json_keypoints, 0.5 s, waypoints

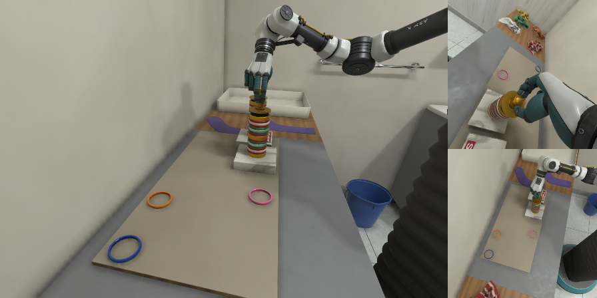R 453 -449 255, 0 0 -100, 53 85 -1, 25, tips 15 26 124, 23 66 125, 6 67 125, -10 40 66, -21 39 59. Base. Camera 733 240 438, -20 -87 -45, -98 21 2
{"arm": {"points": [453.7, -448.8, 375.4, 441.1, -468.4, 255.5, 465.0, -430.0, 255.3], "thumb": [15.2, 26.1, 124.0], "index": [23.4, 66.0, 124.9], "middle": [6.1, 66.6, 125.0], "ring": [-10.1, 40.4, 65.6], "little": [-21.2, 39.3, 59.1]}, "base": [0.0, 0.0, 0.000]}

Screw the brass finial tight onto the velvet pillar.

{"arm": {"points": [452.1, -449.3, 375.7, 438.3, -452.2, 255.8, 465.1, -446.8, 255.7], "thumb": [17.3, 45.2, 119.5], "index": [21.8, 54.6, 122.1], "middle": [5.4, 56.5, 121.8], "ring": [-10.1, 40.3, 61.4], "little": [-20.8, 39.3, 54.5]}, "base": [0.0, -0.1, 0.000]}
